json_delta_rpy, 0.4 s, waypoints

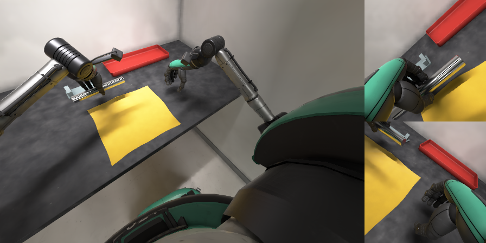R 518 -233 930, -2 19 -98, 93 36 5, 45, tips 15 17 124, 21 77 125, 4 77 126, -12 78 122, -28 80 109. L 598 40 944, 8 1 -100, -99 -9 -8, 14, tips 16 -32 123, 21 -61 125, 4 -60 124, -13 -60 122, -28 -59 109. Base. Camera 116 -37 1298, 49 -31 -82, -47 -88 5

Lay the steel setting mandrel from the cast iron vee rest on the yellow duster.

{"right": {"position": {"x": -0.4, "y": 0.0, "z": 0.7}, "rotation": {"roll": 0.0, "pitch": -0.1, "yaw": 0.0}, "thumb": {"thumb_x": 0.1, "thumb_y": -0.3, "thumb_z": 0.0}, "index": {"index_x": 0.0, "index_y": 0.4, "index_z": -0.1}, "middle": {"middle_x": 0.0, "middle_y": -0.1, "middle_z": 0.0}, "ring": {"ring_x": 0.0, "ring_y": -0.2, "ring_z": 0.0}}, "left": {"position": {"x": -130.7, "y": -72.6, "z": -16.0}, "rotation": {"roll": -0.4, "pitch": 4.5, "yaw": -1.5}, "grip": 0.00, "thumb": {"thumb_x": -0.9, "thumb_y": -18.2, "thumb_z": -6.0}, "index": {"index_x": -1.0, "index_y": 10.2, "index_z": -3.1}, "middle": {"middle_x": 0.2, "middle_y": 4.6, "middle_z": -2.2}, "ring": {"ring_x": 0.2, "ring_y": 2.1, "ring_z": -0.7}, "little": {"little_x": 1.0, "little_y": 1.0, "little_z": 0.0}}, "base": {"forward": -0.1, "left": 0.0, "turn_left": 0.0}}
